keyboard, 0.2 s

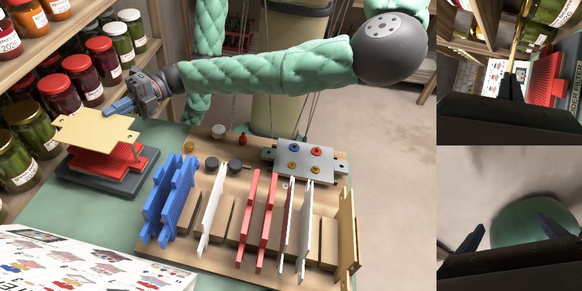R -107 1243 957, 45 87 20, -10 -18 98, 110. L -265 463 522, -71 0 -70, 0 100 0, 3. Base. Camera 1441, 0 74 67, 100 1 0

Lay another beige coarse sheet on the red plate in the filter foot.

L> f4 s1 x3
